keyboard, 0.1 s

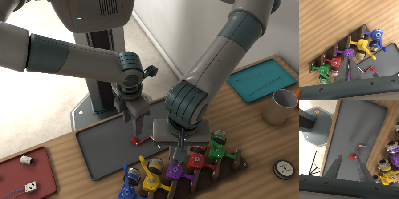R -51 747 465, 0 100 0, 57 0 -82, 50. L 76 695 326, 0 100 0, -100 0 0, 9. Camera 825, 0 80 61, 100 0 0

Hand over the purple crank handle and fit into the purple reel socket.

L> f2 s1 x9
